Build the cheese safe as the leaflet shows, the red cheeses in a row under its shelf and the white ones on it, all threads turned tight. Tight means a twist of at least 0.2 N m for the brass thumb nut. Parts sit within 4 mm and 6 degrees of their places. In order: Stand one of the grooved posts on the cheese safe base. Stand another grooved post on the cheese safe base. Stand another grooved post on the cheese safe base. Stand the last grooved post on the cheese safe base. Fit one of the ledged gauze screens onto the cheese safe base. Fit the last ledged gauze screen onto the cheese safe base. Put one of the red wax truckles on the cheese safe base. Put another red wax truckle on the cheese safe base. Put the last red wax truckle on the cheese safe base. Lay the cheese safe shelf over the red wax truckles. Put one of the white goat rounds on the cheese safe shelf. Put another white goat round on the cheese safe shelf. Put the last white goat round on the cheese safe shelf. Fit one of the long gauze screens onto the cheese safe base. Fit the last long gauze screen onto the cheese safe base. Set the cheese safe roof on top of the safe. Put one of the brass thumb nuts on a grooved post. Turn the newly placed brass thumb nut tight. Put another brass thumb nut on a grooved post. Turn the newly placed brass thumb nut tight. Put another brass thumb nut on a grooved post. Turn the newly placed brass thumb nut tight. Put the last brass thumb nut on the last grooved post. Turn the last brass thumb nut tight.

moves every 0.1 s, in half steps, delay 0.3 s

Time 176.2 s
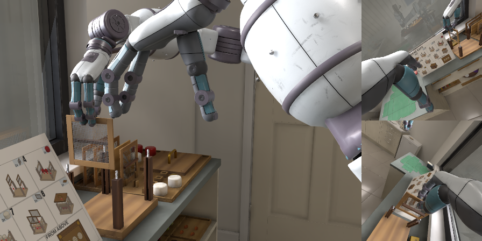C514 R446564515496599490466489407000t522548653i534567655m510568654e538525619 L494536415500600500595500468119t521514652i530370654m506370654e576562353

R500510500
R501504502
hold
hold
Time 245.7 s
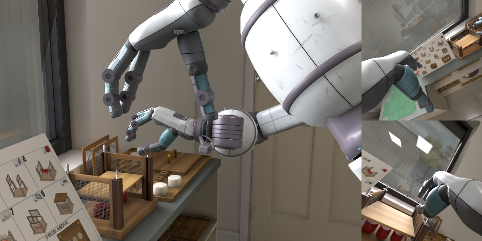C514 R471586549430566525438425523026t521535653i533581655m509581654e562599636 L494536415500600500595500468119t521514652i530370654m506370654e576562353

R478492626481498447500t500497500i500503500m500503500e529454549
R476496626481498449500t500499500i500501500m500501500e522456538
R476498626486500454500t500497500i500503500m500503500e517460532
R478498626486500460500t500499500i500501500m500501500e514464524
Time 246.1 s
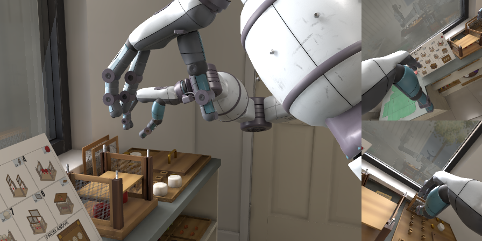C514 R468584576462591514414460531031t521532653i533584655m509584654e569589650 L494536415500600500595500468119t521514652i530370654m506370654e577562352

R481500624492500475500t500497500i500503500m500503500e524474527
R481498624496500491500i500501500m500501500e535480533
R486506625t500496500i500503500m500503500
R486512625500500500500t500498500i500501500m500501500
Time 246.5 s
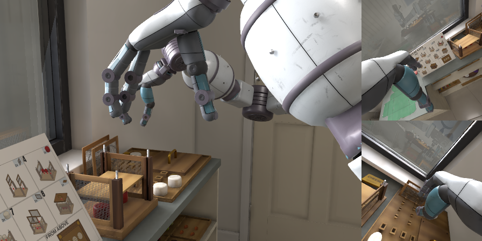C514 R465584602496600502405496532035t521530653i533586655m509586654e573580658 L494536415500600500595500468119t521514652i530370654m506370654e577562352

R486528620t500497500i500503500m500503500
R487546611t500499500i500501500m500501500
R487570596t500497500i500503500m500503500
R489590580t501499500i500501500m500501500e537526511
